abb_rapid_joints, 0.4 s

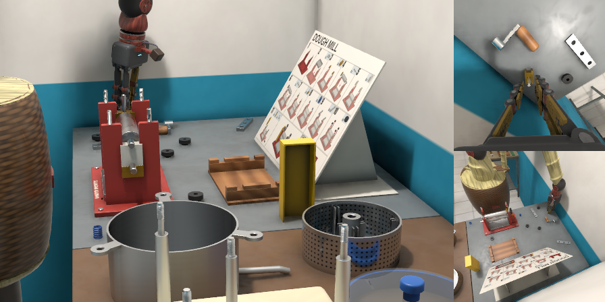R joints -43 24 44 80 19 33 -108, 420 425 58, -12 13 -98, -71 -70 0, 26. Torso joints 265. Camera 126 -1412 523, 28 91 -30, 95 -30 -1
MoveAbsJ [-42.6,24.5,43.9,79.8,18.7,33.0,-107.8], vmax, fine, tool0;
g_MoveTo 25.8;
Set_torso [264.7];

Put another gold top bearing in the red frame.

MoveAbsJ [-42.6,24.7,43.8,79.7,18.6,33.1,-107.7], vmax, fine, tool0;
g_MoveTo 0.0;
